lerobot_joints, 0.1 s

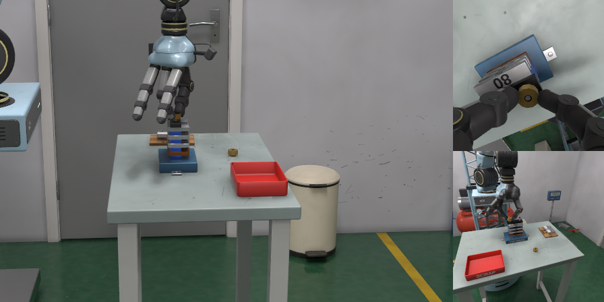R joints -36 12 -30 134 10 36 121, 494 70 145, 0 0 -100, -54 -84 0, 19, tips 0 -23 175, 30 119 162, 0 20 177, -30 119 161. Torso joints 499. Camera 361 -1657 533, 14 95 -27, 99 -14 1
{"j1.pos": -36.3, "j2.pos": 12.2, "j3.pos": -29.6, "j4.pos": 133.7, "j5.pos": 10.5, "j6.pos": 35.8, "j7.pos": 121.4, "grip.pos": 13, "thumb_x.pos": 0.0, "thumb_y.pos": -22.9, "thumb_z.pos": 175.4, "index_x.pos": 30.3, "index_y.pos": 118.7, "index_z.pos": 161.7, "middle_x.pos": 0.0, "middle_y.pos": 19.8, "middle_z.pos": 176.9, "ring_x.pos": -30.3, "ring_y.pos": 119.5, "ring_z.pos": 161.4, "t1.pos": 499.2}

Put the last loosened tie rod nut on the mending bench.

{"j1.pos": -34.6, "j2.pos": 11.9, "j3.pos": -27.7, "j4.pos": 133.6, "j5.pos": 9.7, "j6.pos": 35.9, "j7.pos": 112.3, "grip.pos": 3, "thumb_x.pos": 0.0, "thumb_y.pos": -13.1, "thumb_z.pos": 171.9, "index_x.pos": 30.3, "index_y.pos": 110.7, "index_z.pos": 167.8, "middle_x.pos": 0.0, "middle_y.pos": 6.1, "middle_z.pos": 172.2, "ring_x.pos": -30.3, "ring_y.pos": 111.6, "ring_z.pos": 167.4, "t1.pos": 499.2}
